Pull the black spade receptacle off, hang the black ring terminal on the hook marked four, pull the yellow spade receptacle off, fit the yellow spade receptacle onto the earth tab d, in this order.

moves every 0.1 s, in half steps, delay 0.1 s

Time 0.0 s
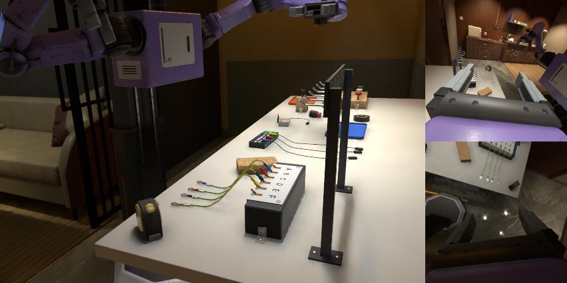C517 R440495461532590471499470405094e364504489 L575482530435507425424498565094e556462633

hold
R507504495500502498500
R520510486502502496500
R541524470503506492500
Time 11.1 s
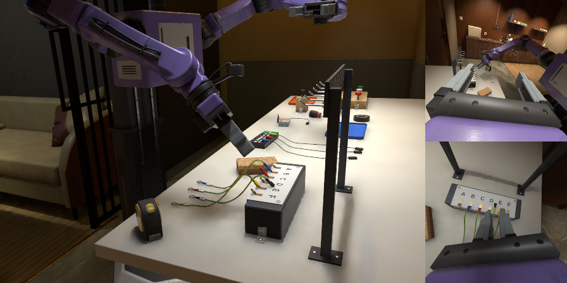C517 R519555416560575472496468405018e415476454 L575482530435507425424498565094e556462633

R459502524432416533500
R459508524432416533500
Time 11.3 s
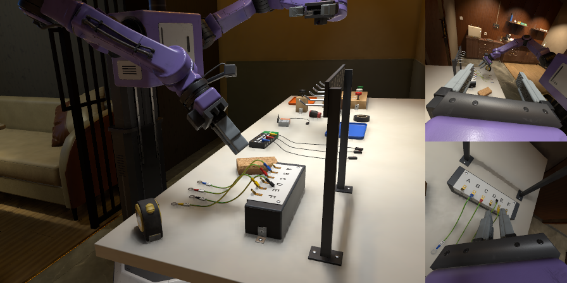C517 R515555419561575472527448419018e410474456 L576482530435507425424498565094e556462633

R459512524432416533504
R459520524432416531500
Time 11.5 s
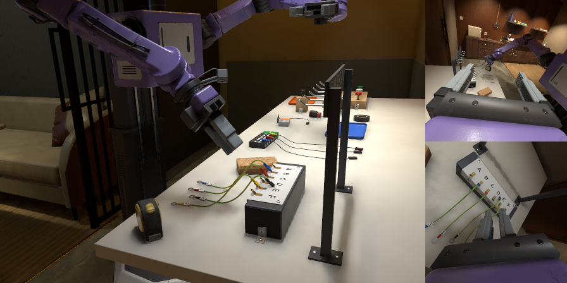C517 R513555420560575472544439434018e410472457 L575482530435507425424498565094e556462633

R462526522434418532500
R462532522434418532500
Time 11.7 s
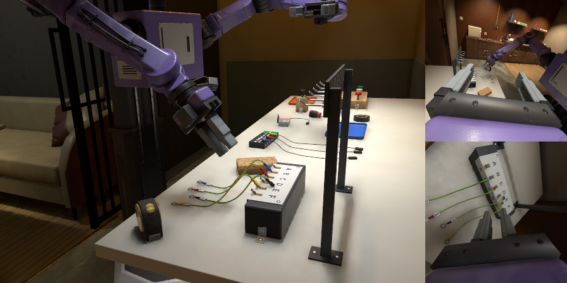C517 R509556422560574472563434460022e410468458 L575482530435507425424498565094e556462633

R462536522434418533500
R462544522432418533500
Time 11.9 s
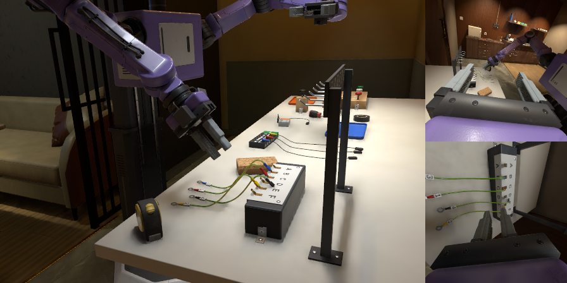C517 R506559424560574472577436496022e410466459 L575482530435507425424498565094e556462633

R464546522432418533500
R464550522432418531500
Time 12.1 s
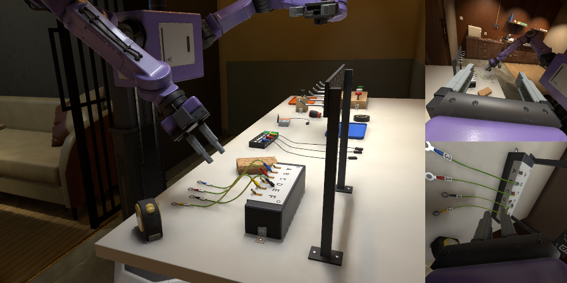C517 R502563426560575471580446527022e408467459 L575482530435507425424498565094e556462633

R464550520434418532500
R466548521437422530500
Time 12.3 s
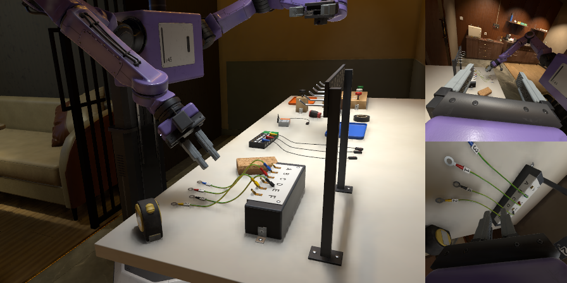C517 R500566428560574471576457548022e408467459 L575482530435507425424498565094e556462633

R468544519441428528500
R476536516453444523500
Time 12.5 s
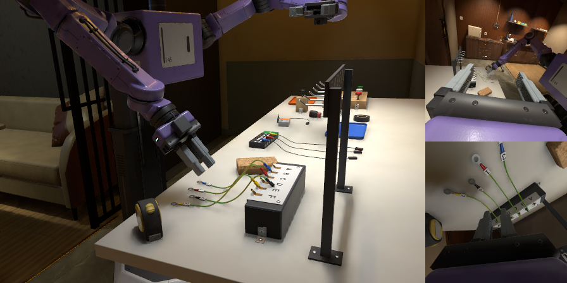C517 R497570429560574471565474571022e407469458 L575482530435507425424498565094e556462633

R483526510466460517500e492514497
R491514507481478508500
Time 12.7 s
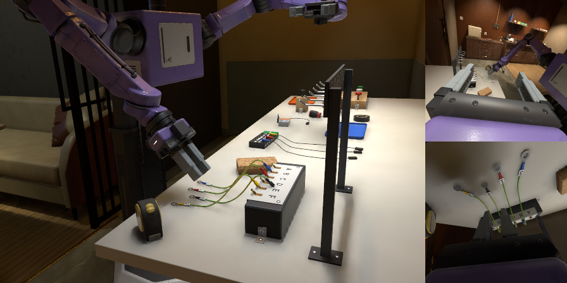C517 R494574431560574471550494587022e406471458 L575482530435507425424498565094e556462633

R496506504492490503500
hold
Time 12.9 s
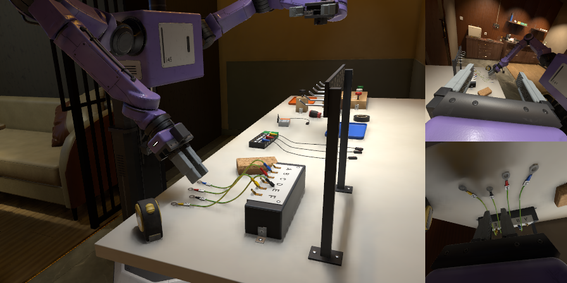C517 R494575431560574471545499590022e405472458 L575482530435507425424498565094e556462633

hold
hold
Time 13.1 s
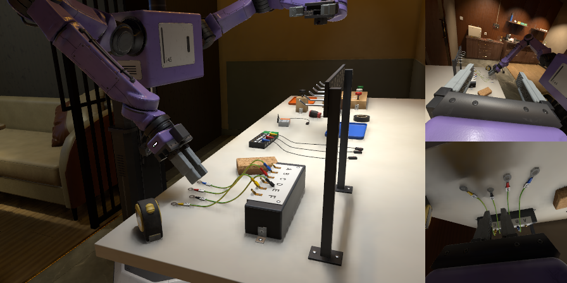C517 R494575431561574471543500590022e405472458 L575482530435507425424498565094e556462633

R505512494500504500500
R511524489500506500500
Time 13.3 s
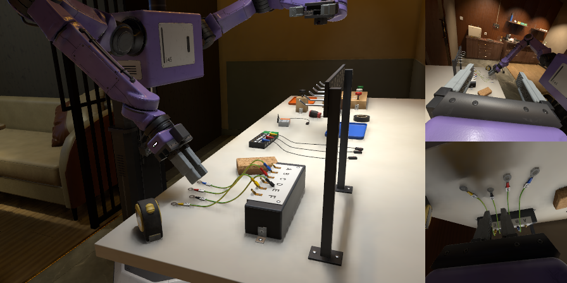C517 R494575431561574471543500590022e405472458 L575482530435507425424498565094e556462633

R518544486500508500500
R520554486502508500500
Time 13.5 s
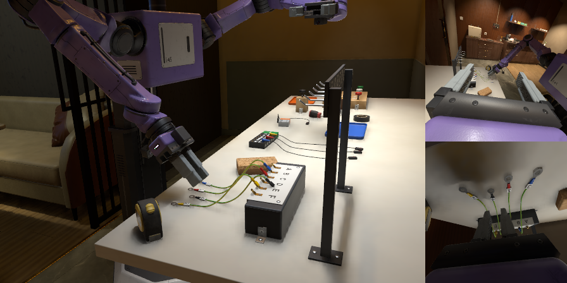C517 R495578430560574469546500589022e406476456 L575482530435507425424498565094e556462633

R513552489
R505538492500504500500
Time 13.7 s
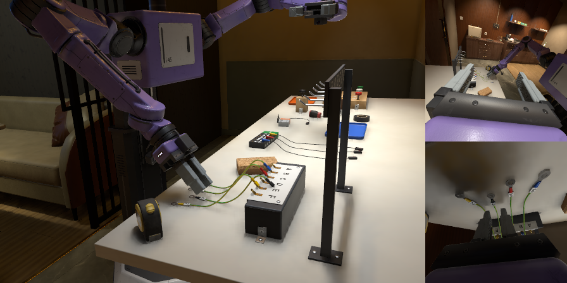C517 R497583429559574468547500588022e408481455 L575482530435507425424498565094e556462633

R500520498
hold
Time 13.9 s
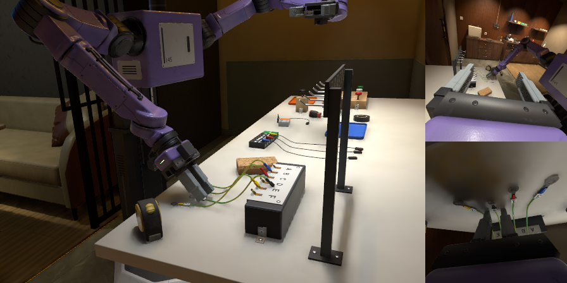C517 R497585429559574468548500588022e408482454 L576482530435507425424498565094e556462633

hold
R500500500500500500478
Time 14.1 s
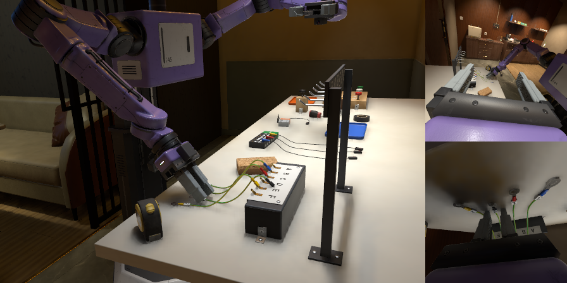C517 R497586429559574467548500588022e408484454 L575482530435507425424498565094e556462633

hold
hold
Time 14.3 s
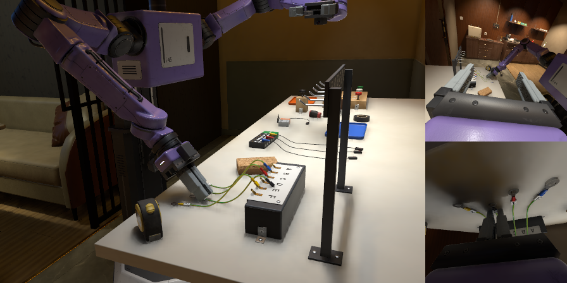C517 R497586429559574467548500588009e408484454 L575482530435507425424498565094e556462633

hold
hold
hold
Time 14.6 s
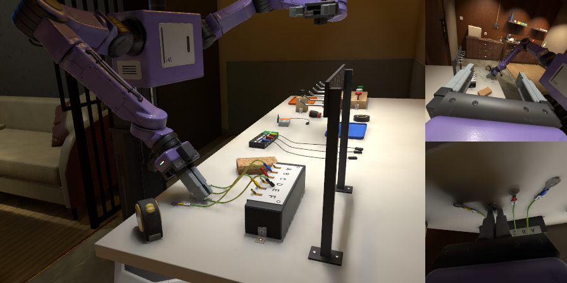C517 R497586429559574468548500588009e408484454 L575482530435507425424498565094e556462633

R502486498502504500500
R504468498506508499500
R508434497511514495500
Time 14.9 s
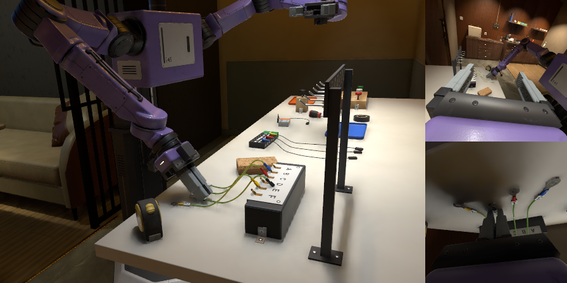C517 R497585429559574468549500587009e408483454 L575482530435507425424498565094e556462633

R509406495517518492500
R513382489521526488500
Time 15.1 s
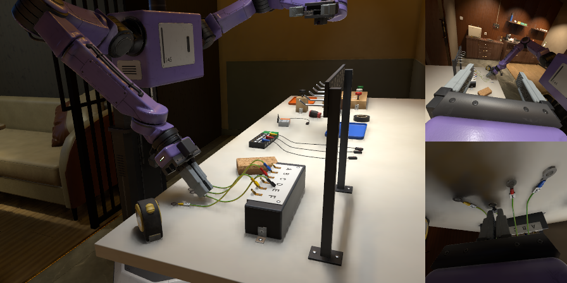C517 R498580428558574468552496585009e409475456 L575482530435507425424498565094e556462633

R516370486526532487500
R522366480534542483500
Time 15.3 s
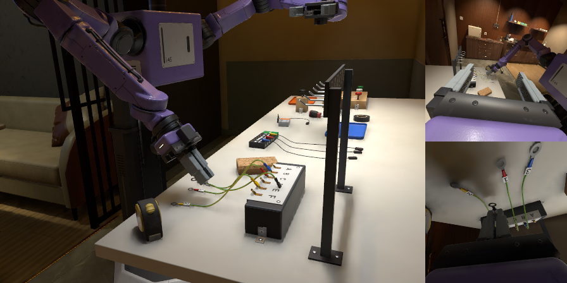C517 R498573428559574468556491582009e409471457 L575482530435507425424498565094e556462633

R529368475542552478500
R537376470553564473500
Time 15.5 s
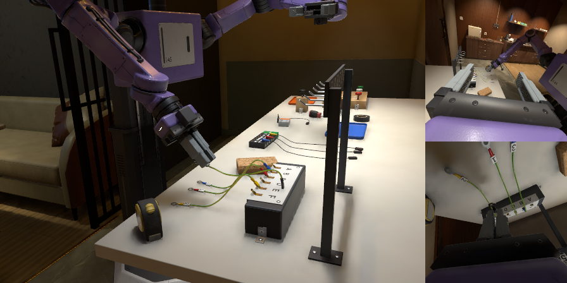C517 R500562426558575468564482575009e412460461 L575482530435507425424498565094e556462633

R546384464559574470500
R550394461564578466500
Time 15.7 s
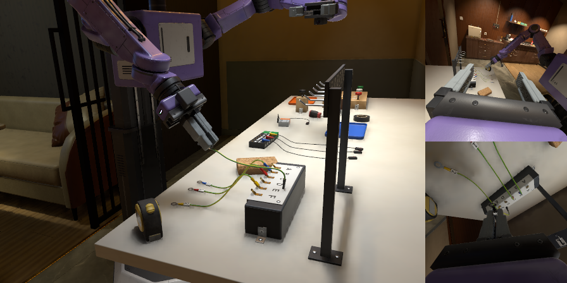C517 R502551424558575469574468559009e417450467 L575482530435507425424498565094e556462633

R554402461564580464500e651422598
R554416461564582464500e642452589
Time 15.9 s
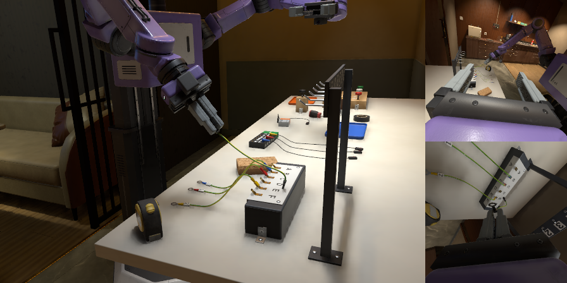C517 R506542421558576469581452535009e427441474 L575482530435507425424498565094e556462633

R554428461564582464500
R552444461566582467500
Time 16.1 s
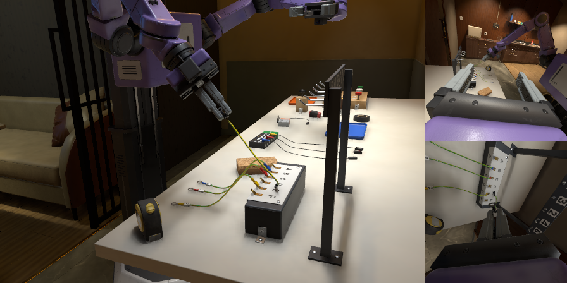C517 R510535418558575470580440506009e440436482 L575482530435507425424498565094e556462633

R550456461566582467500
R548470461568582467500
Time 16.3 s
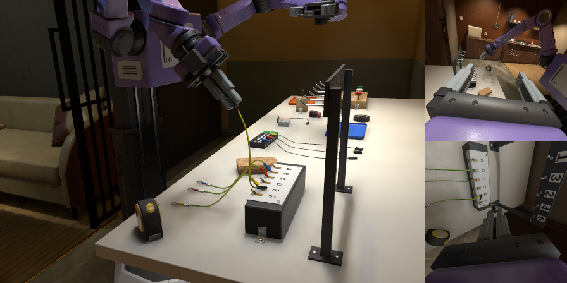C517 R515530415559575470572435477009e449435487 L576482531435507425424498565094e556462633

R548480461566584467500
R550490463566584467500
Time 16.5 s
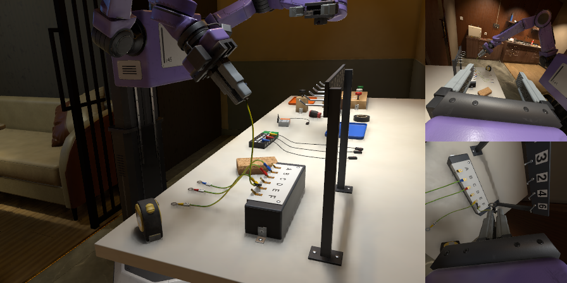C517 R519527411559576471558436449009e455437489 L575482530435507425424498565094e556462633

R548498461566584467500
R548504463568584467500
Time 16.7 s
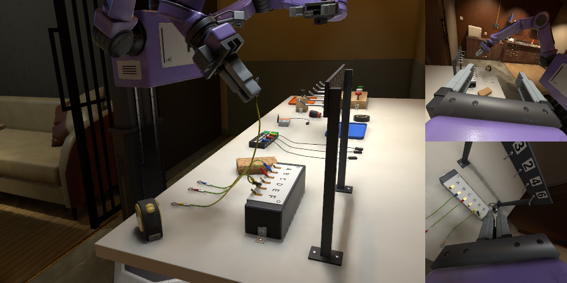C517 R524525408559576472532446422009e462441488 L575482530435507425424498565094e556462633

R548506463568582467500
R546506464564580468500e544546484
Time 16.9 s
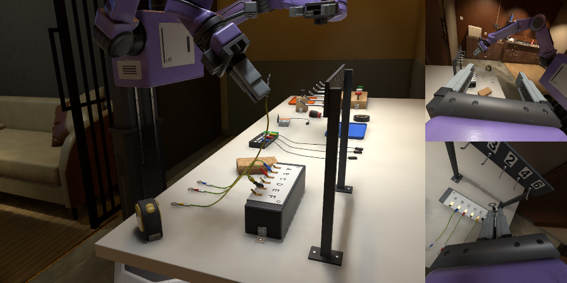C517 R528526405559576472507461408009e465445486 L575482530435507425424498565094e556462633

R542506466559574472500
R533504473546560479500
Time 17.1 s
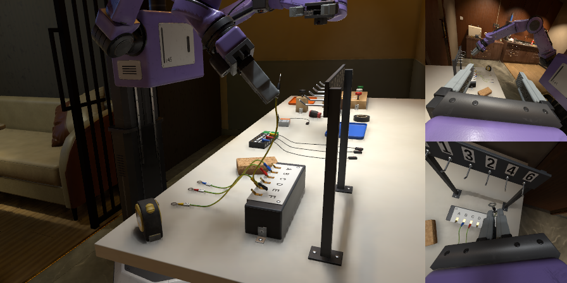C517 R532526401560576473483479404009e469449485 L575482530435507425424498565094e556462633

R524502480534542483500
R513500489517524492500
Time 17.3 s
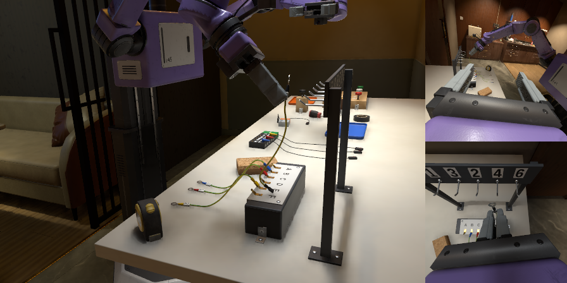C517 R535527399560576474466494406009e471451484 L576482530435507425424498565094e556462633

hold
R500500500502504498500
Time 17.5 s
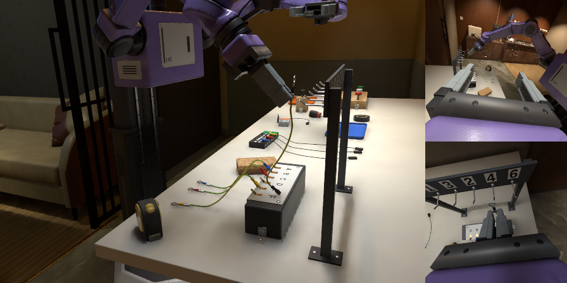C517 R536527398560576473461499408009e471452483 L576482530435507425424498565094e556462633

hold
hold
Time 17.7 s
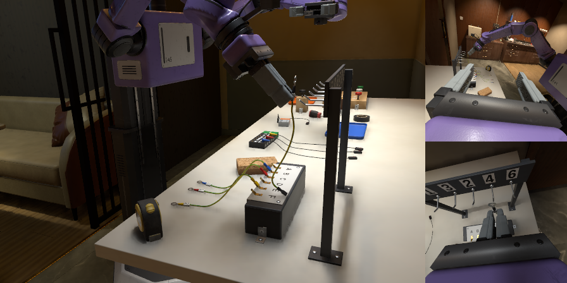C517 R536527398560576473459500409009e471452483 L575482530435507425424498565094e556462633

R500500500
hold
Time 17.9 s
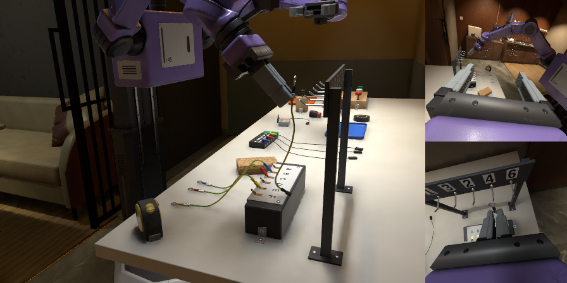C517 R536527398560575473459500409009e471452483 L575482530435507425424498565094e556462633

hold
hold
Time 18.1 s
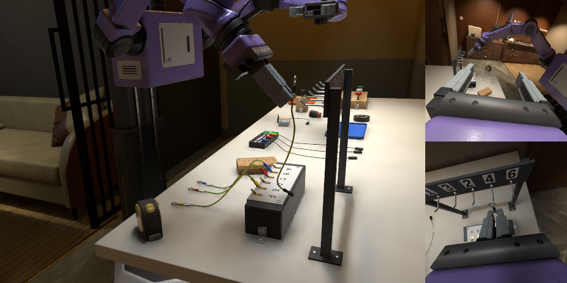C517 R536527398560575473459500409009e471452483 L575482530435507425424498565094e556462633

hold
hold
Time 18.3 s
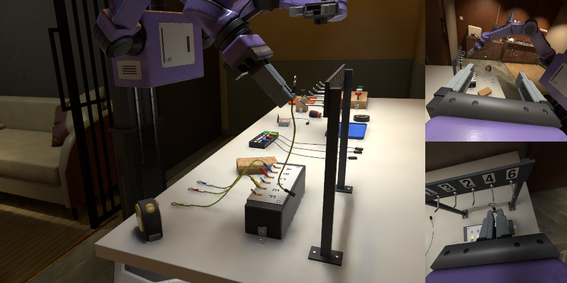C517 R536527398560575473459500409009e471452483 L575482530435507425424498565094e556462633

hold
hold
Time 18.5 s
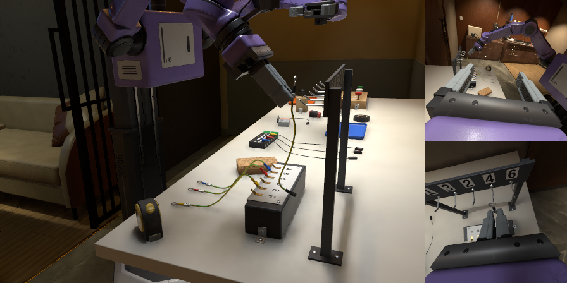C517 R536527398560575473459500409009e471452483 L575482530435507425424498565094e556462633

hold
R504512498
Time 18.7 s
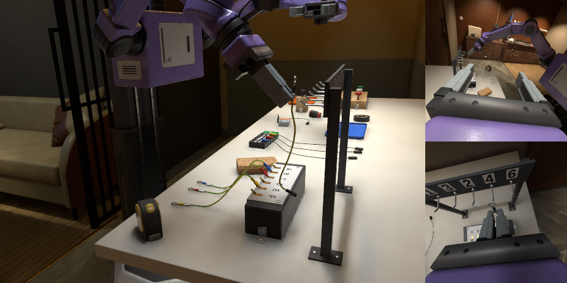C517 R536527398560575473459500409009e471452483 L575482530435507425424498565094e556462633

R508524497
R515534493
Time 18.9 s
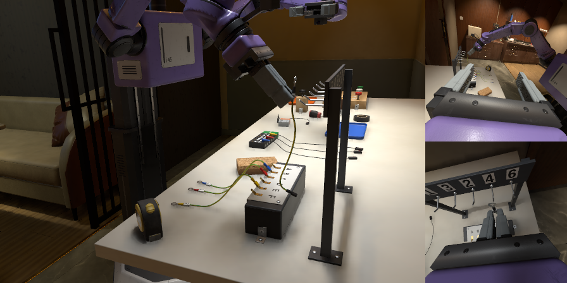C517 R536528398560575473459500409009e471452483 L575482530435507425424498565094e556462633

R517532492
R519526492
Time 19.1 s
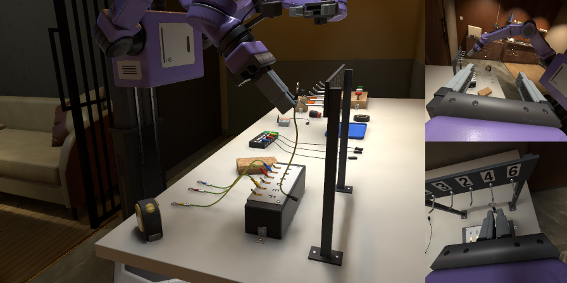C517 R537531398560575473459500409009e471454482 L575482530435507425424498565094e556462633

R517518492
R517516494
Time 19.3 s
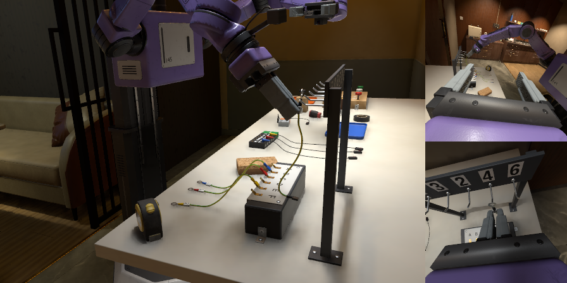C517 R539533397560576473459500409009e473457480 L575482530435507425424498565094e556462633

R517514492
R519512492
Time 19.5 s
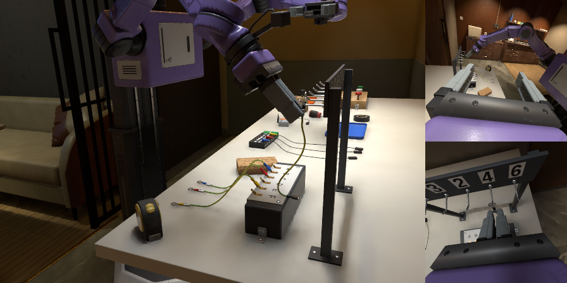C517 R541535396560576473459500409009e474459480 L575482530435507425424498565094e556462633

R521506490
R521506490
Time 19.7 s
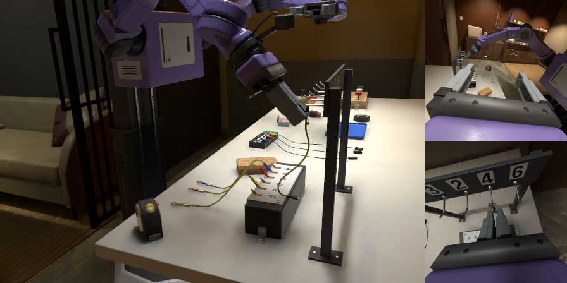C517 R542535396560576473459500409009e474460479 L575482530435507425424498565094e556462633

R519504492
hold
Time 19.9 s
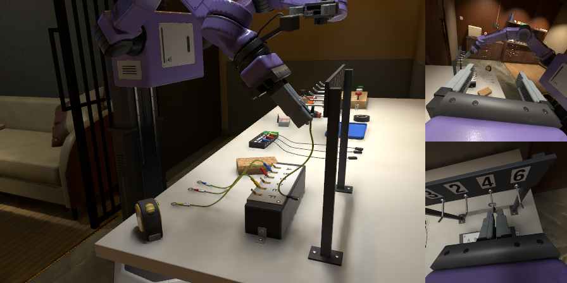C517 R544536395560576473459500409009e475462479 L575482530435507425424498565094e556462633

R506500497
hold
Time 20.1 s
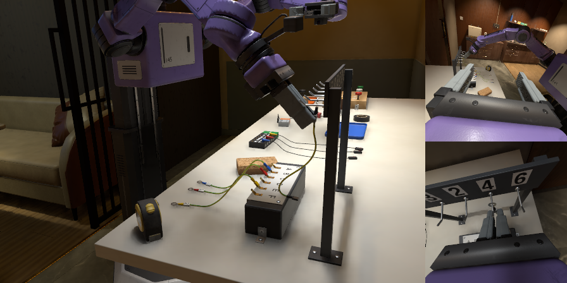C517 R545536394560575473459500409009e475463478 L576482530435507425424498565094e556462633

hold
hold
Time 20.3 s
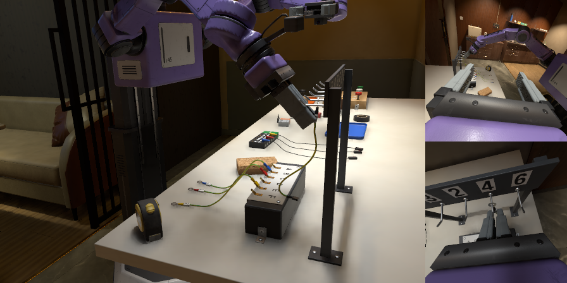C517 R545536394560575473459500409009e475464478 L575482530435507425424498565094e556462633

hold
R498500502500500500510
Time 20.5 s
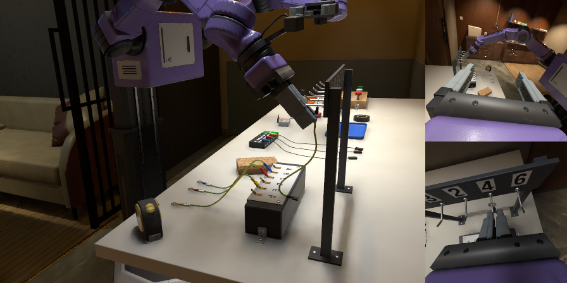C517 R545536394560575473459500409009e475464478 L575482530435507425424498565094e556462633

R498500502500500500509
hold
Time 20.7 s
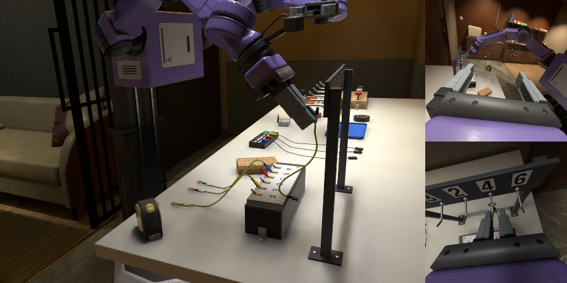C517 R545536394560575473459500409018e475463478 L575482530435507425424498565094e556462633

R496498504
R485498509
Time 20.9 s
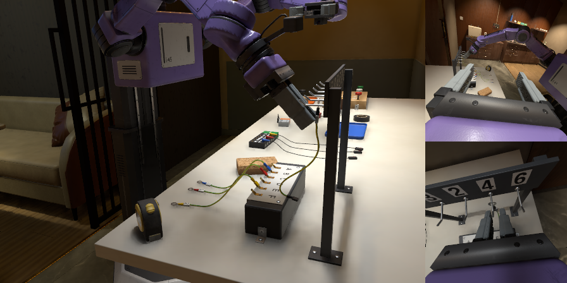C517 R545536394560575473459500409018e475463478 L575482530435507425424498565094e556462633

R468498515
R439498528e474446515
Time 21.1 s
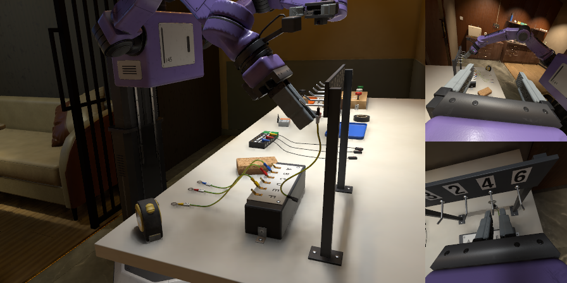C517 R544536395560575473459500409018e475463478 L576482530435507425424498565094e556462633

R414504539e460432518
R398520554e450428517
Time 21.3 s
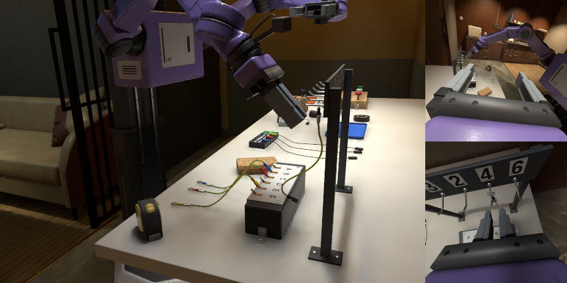C517 R537536398560575473459500409018e472456480 L576482530435507425424498565094e556462633

R397542562e441440506
R407566565e441458492
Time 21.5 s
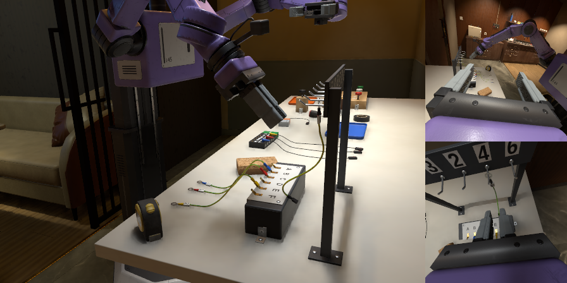C517 R528538403560575473459500409018e467450481 L575482530435507425424498565094e556462633

R417584564e444478478
R438596556e455500465
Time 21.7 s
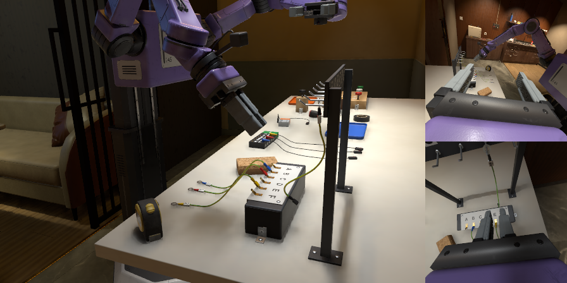C517 R522542407560575473459500409018e464448481 L575482530435507425424498565094e556462633

R455598546e470520459
R483582524e492532465
